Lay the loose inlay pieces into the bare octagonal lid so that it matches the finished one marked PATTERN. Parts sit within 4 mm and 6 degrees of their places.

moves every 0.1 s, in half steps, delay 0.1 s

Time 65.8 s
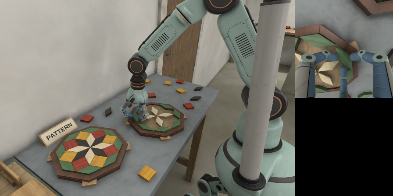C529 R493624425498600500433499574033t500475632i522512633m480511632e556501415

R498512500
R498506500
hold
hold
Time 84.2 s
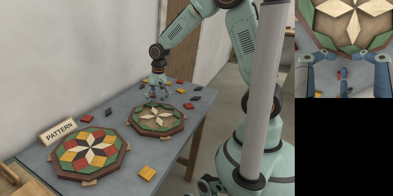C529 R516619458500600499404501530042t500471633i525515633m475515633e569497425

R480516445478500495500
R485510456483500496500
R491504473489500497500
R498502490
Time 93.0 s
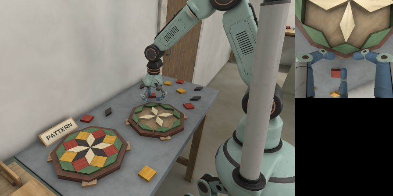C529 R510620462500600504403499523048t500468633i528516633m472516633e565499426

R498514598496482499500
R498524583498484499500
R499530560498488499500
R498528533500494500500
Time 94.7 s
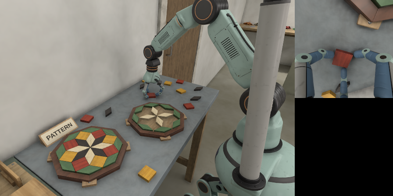C529 R510629488500600500400500506055t500465637i531518638m469518638e558511441

Rt500499500
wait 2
Rt500505496i496498495m504498495
hold
Ri496498496m504498496
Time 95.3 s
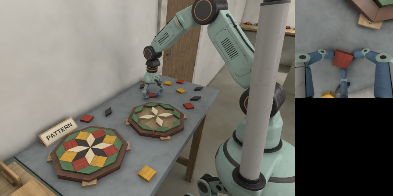C529 R510629488500600500400500506054t500465636i530518637m470518637e558512442

Rt500501500i501500500m500500501
Rt500499503i498499500m503498500
Rt500500502i496498499m504497499
hold
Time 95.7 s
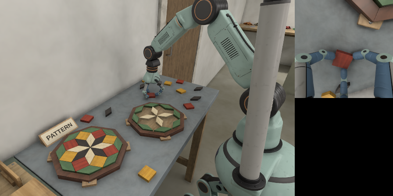C529 R510629488500600500400500506048t500468634i528516634m472516634e558512442

Rt500503498i495497498m505498497
Ri496498498
hold
hold
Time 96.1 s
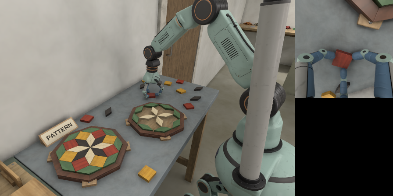C529 R509629488500600500400500506047t500468635i527515633m472515634e558512442

R500486500
R501470498
R500460485500498500500
R500458469500494500500
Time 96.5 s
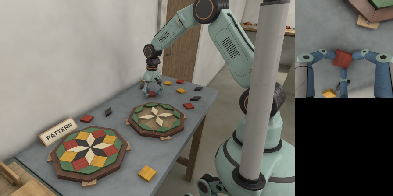C529 R510626488500600500400500506047t500468635i527516633m473515633e559510441

R502466435500488500500
R504476404500482500500i496498499
R504486387500478500500
R503490382498476500500
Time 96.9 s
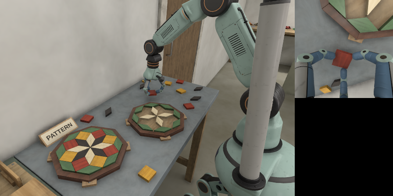C529 R510619475500600500400500497047t500468635i527516633m473515633e563503432

R503496384498476500500
R505500383498478500500
R505500381498478500500
R505500381498476500500
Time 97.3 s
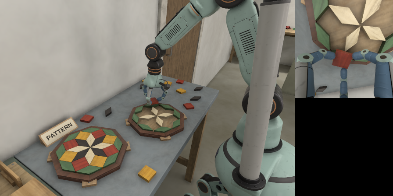C529 R511618449500600500402500480047t500468634i527516633m473515633e568496421

R503502382498476500500
R502506386498478500500
R503510400498480500500
R504512417498484500500
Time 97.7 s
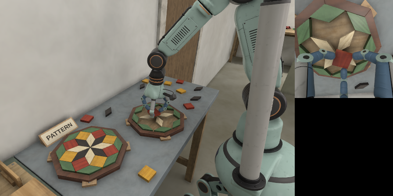C529 R512618424499600500407499463047t500468635i527516633m473516633e572492413

R503512446498490500500
R499510473498494500500t500503498m503498499
R499506490
hold
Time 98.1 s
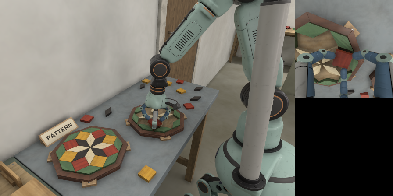C529 R513621411499600500411499455047t500468634i527516633m473516633e571492410

hold
hold
hold
R499504502498502500500i497496498
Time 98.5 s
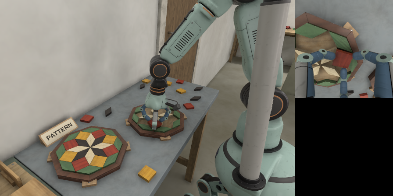C529 R513621411499600500411499455047t500469634i527516633m473515633e571492410

R499508502498506500500
R499508502
R500508500
R501508498
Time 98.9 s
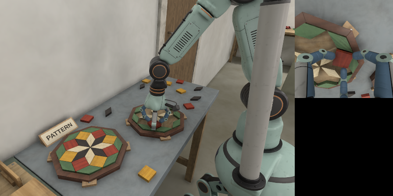C529 R513622411499600499410498457047t500468634i528515633m473515633e570493410

R501508498
R501506498
R502504500
hold
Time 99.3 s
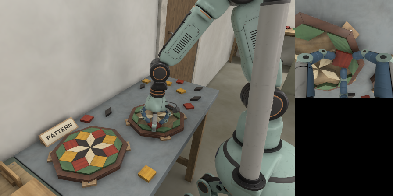C529 R513624411499600499410498457047t500468634i528515633m473515633e569493410

R500502500
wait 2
Ri497498498m502499499
Rt500501500i499499500m501500500
R500498500t500499501i501501501m499501500
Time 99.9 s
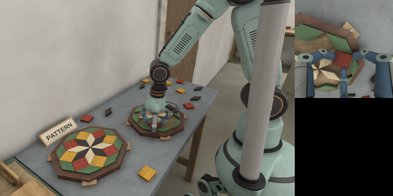C529 R513624411499600499410498457047t500468634i528516633m473515633e568493410

Rt500498503i502501503m498501501
Rt500498502
Rt500499500i501501501m497502503
Rm498501502
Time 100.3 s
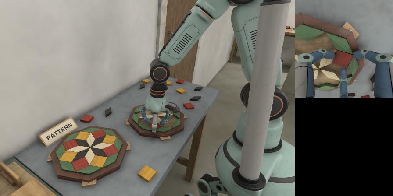C529 R513624411498600499410498457051t500467636i530517636m471516634e568493410

R500494500
R500486498t500499500
R498480484500494500500
R495480466502486500500
R488482429502474500500
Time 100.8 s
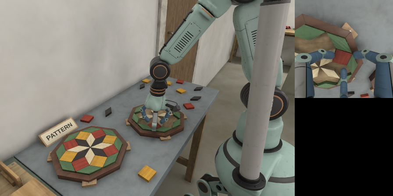C529 R513621409499600499410498456052t500466635i529517636m470517636e570492410

R483488393500462498500
R482494373500456498500
R481498367500454500500
R481504367500452500500
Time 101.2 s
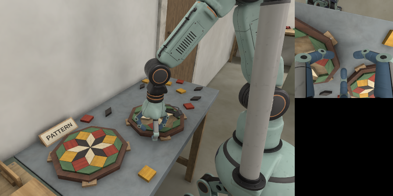C529 R510618390500600500424500435053t500466635i529517636m470517636e568493404

R482514371498452499500
R484524387498458499500
R486530404498466500500
R492530438498478500500
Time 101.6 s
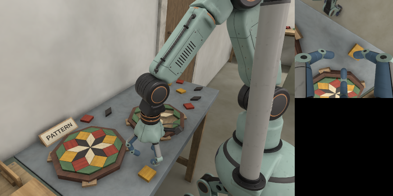C529 R506621363500600501450501413053t500466635i529517636m470517636e559497393

R496526470498490500500
R499514490498496500500
R500506498
hold
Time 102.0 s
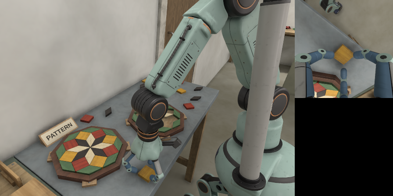C529 R505626354500600500460500408053t500466635i529517636m470517636e554500387

hold
hold
R500506502t500499501i502501502m499501502
R499514502
R499514502t500499501
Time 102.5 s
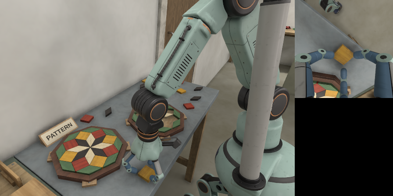C529 R505627354500600500460500408054t500465636i530517636m469517636e553501387

R500510500
R500506500
R500502500
hold
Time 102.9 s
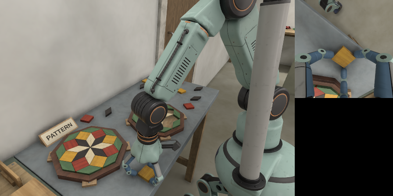C529 R505629354500600500460500408056t500465636i531518637m469518637e552501387

hold
Rt500506496i496498495m504498495
hold
Ri496498496m504498496
Rt500500499i496498499m504498499
Ri500500499m499500500
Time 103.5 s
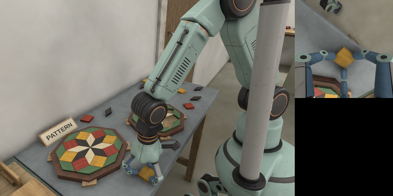C529 R505629354500600500460500408047t500470633i528516633m473516633e552501387

Rt500497503i498499499m501499499
Rt500500503i495497498m504498498
Rt500501502m505498498
Rt500503498i494497498m506497498
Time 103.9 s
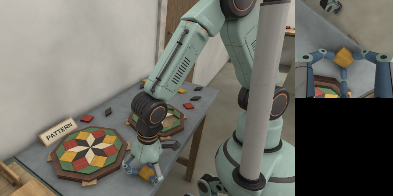C529 R505629354500600500460500408048t500468635i527515633m473515633e552501387

hold
hold
R500486500
R500470502
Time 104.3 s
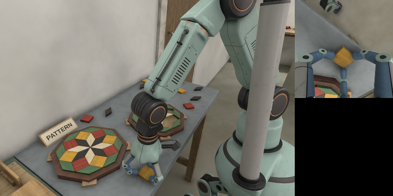C529 R505629354500600500460500408047t500468634i527515633m473515633e552501387

R505460513500498500500
R512460530500492500500
R522468561500486500500
R531478589502480500500
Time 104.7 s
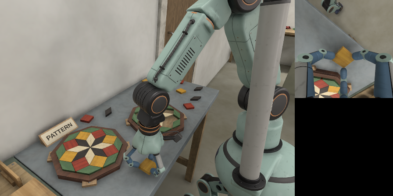C529 R506622357500600500462500407047t500468634i527515633m473515633e558497390

R539486606502476500500
R541492611502474500500
R541496611502474500500
R541498613502474500500
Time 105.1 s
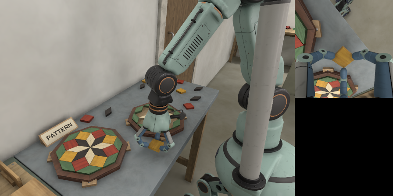C529 R514618378500600499478499402047t500468634i527515633m473515633e569492401

R543502611502474500500
R540506609502474500500
R535510598502478500500
R531514581504482499500
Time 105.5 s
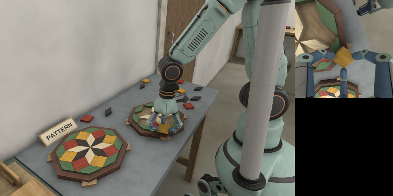C529 R522618402499600499498499400047t500468634i527515633m473515633e579489408

R520514553504488499500
R509510527502494500500
R502506510
R501504504502498500500
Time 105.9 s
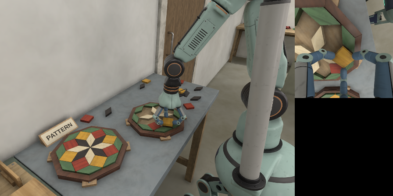C529 R527621414500600499507499400047t500468634i527515633m473515633e580489410

hold
hold
hold
R500506498
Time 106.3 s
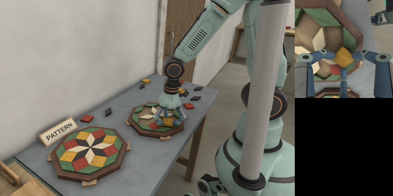C529 R527621415500600500508500400047t500468634i527515633m473515633e579489410

R500514498500502500500
R500514500
R500510500500500500500
R500506498500498500500
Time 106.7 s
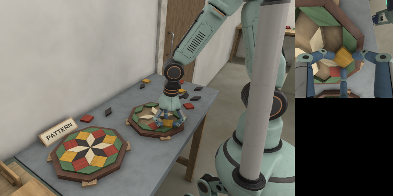C529 R527624414500600500507500400047t500468634i527515633m473515633e577490410

R500504498
hold
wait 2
R500500500t500501500i497499499m503498499
Rt500501500i499500500m501500500
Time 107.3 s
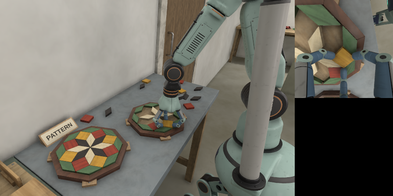C529 R527625414500600500508500400047t500468634i527515633m473515633e576490411

Rt500498503i502501501m498501501
Rt500498501
Rt500498502i503502503m497502503
Rt500499500i502502502m498501502
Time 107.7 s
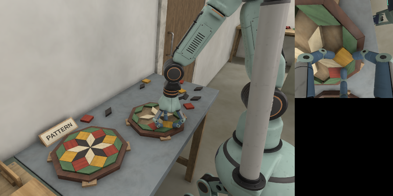C529 R527625414500600500508500400050t500466636i528516634m471516634e576490411

R500496500i502502502
R500490500t500500499i502502502m499501501
R502484508500502500500
R507480519500508500500i501500500
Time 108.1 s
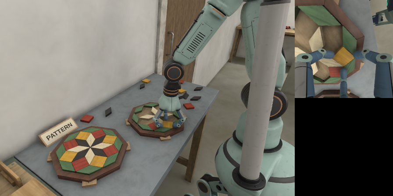C529 R527623414500600500508500400053t500466636i530517636m470517636e578490410

R516480547500518500500i500500499
R527484582500530500500
R533490607500540500500
R538494616500544498500
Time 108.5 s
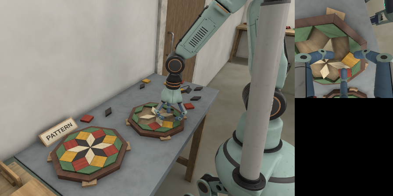C529 R530619424500600500495500400053t500466635i530517635m470517636e583489411

R538498618501546498500
R538500618502546500500
R538500618502546500500
R539500620501546498500
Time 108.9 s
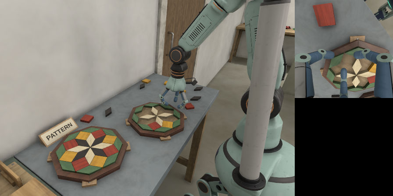C529 R538619449500600499462499408053t500466635i530517635m470517636e583490416

R539500620503544497500
R539502620504544499500
R539506620502546500500
R539512620502546500500
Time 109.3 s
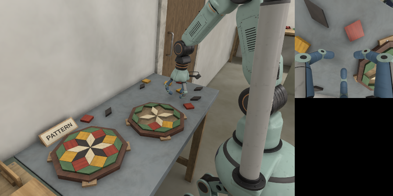C529 R546618475500600499433499425053t500466635i530517635m470517636e580493426

R536520610502544500500
R532528595502538500500
R522530571502526500500
R512528540501516498500
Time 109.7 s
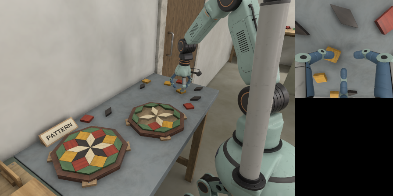C529 R554622498500600499413499450053t500466635i530517635m470517636e579500440

R504520516
R501510504502502500500
hold
hold
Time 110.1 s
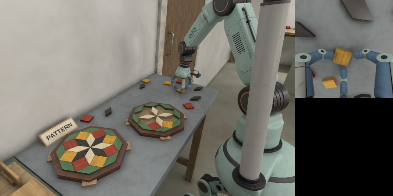C529 R555627504500600500410500456053t500466635i530517635m470517636e578504445

hold
hold
R500508500t500499501i501501502m499501502
R500514500
R500514498
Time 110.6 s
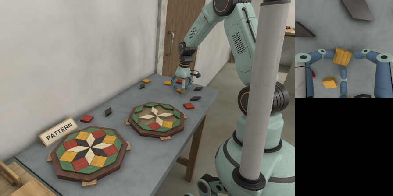C529 R555627504500600500410500456054t500466636i530518636m470517636e578504446

R500510498
hold
hold
hold
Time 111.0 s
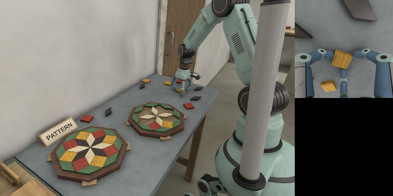C529 R555629504500600500410500456056t500465636i531518637m469518638e577505447

Rt500506496i496497495m504498495
hold
Ri496497496m504498496
Rt500499501i499500500m504498499
Rt500496504i499500500m501500500
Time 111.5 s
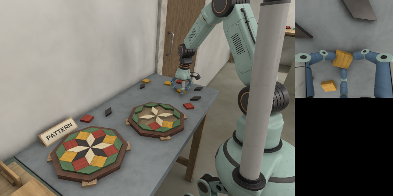C529 R555629504500600500410500456047t500470633i528516633m472516633e577505447

Rt500499502i496498498m504498498
Ri495497498m504497498
Rt500503499i494497498m505497497
Rt500503498
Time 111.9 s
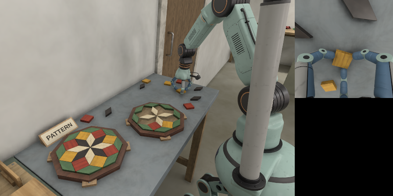C529 R555629504500600500410500456048t500468636i527515632m473515633e577505447

Rm506498497
hold
Rt500502499
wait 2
R500486500
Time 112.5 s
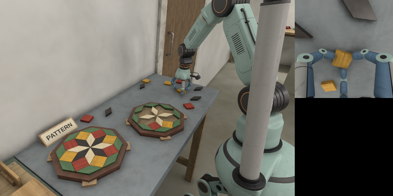C529 R555629504500600500410500456047t500468635i527515633m473515633e577505447

R500470498
R495460487500496500500i494498497
R488460470500488500500m505499498
R476468438500478500500i494497497
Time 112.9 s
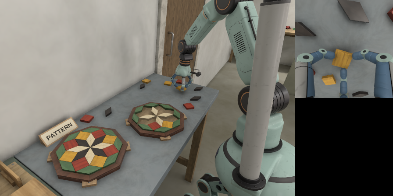C529 R554623502500600500411500454047t500468635i527515633m473515632e578502443

R464478408500468500500
R457486387498462500500
R456492383498460500500
R456496385498460500500
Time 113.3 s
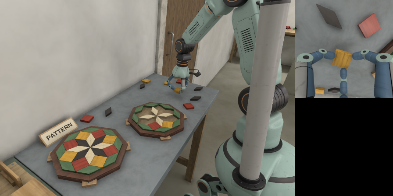C529 R546618478500600500427500431047t500468635i527516633m473515632e580494427

R456500385498460500500
R456504383498458500500
R454506386498460500500
R460510399498466500500
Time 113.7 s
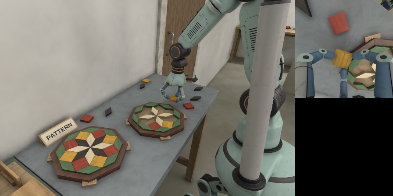C529 R538619456500600500448501414047t500468635i527515633m473515632e581491419

R469514417498472500500
R480512447498482500500
R489510474498490500500
R496506491
